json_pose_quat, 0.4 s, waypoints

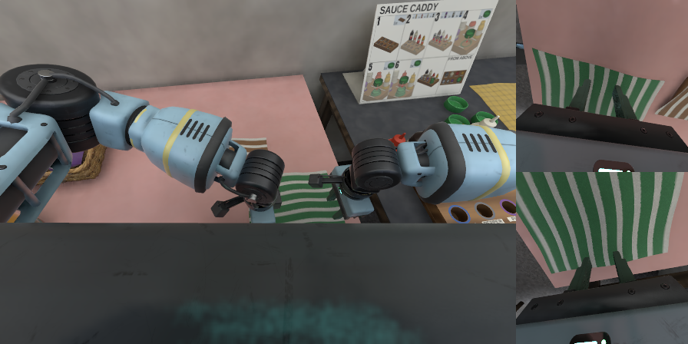R 340 -202 843, 0 1 -100, 99 14 0, 40. L 315 -3 844, 0 1 -100, 99 14 0, 41. Base. Head 0 60. Camera 151 0 1352, 50 0 -87, 0 -100 0
{"right": {"position": [0.340, -0.202, 0.843], "rotation": [0.003, -0.655, -0.755, -0.004], "gripper": 0.040}, "left": {"position": [0.315, -0.003, 0.844], "rotation": [0.002, -0.655, -0.756, -0.003], "gripper": 0.041}, "base": [0.000, 0.000, 0.000], "head": [0.002, 1.048]}

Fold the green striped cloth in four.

{"right": {"position": [0.343, -0.201, 0.814]}, "left": {"position": [0.317, -0.002, 0.814]}}
